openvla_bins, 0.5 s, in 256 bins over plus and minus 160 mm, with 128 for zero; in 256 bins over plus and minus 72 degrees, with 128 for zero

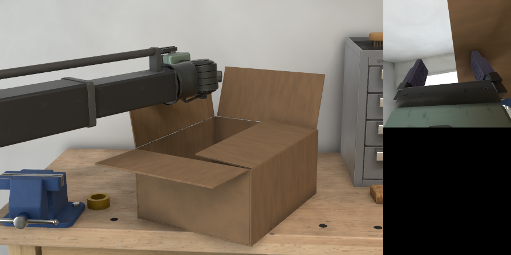R -74 -128 1434, -52 -12 85, 11 97 20, 94. Camera 569, -2 -97 -26

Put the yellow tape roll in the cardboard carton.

118 140 106 125 129 125 244
